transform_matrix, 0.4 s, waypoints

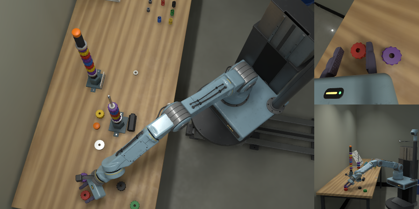R 919 -29 759, 81 -13 -57, -16 -99 -1, 52. Base. Camera 760 268 2211, -21 -27 -94, -80 60 1
matrix: 0.557 -0.158 0.815 0.919 -0.097 -0.987 -0.125 -0.029 0.824 -0.009 -0.566 0.759; gripper: 0.052
base: 0.000 0.000 0.000

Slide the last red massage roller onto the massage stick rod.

matrix: 0.553 -0.158 0.818 0.924 -0.103 -0.987 -0.122 -0.029 0.827 -0.017 -0.562 0.728
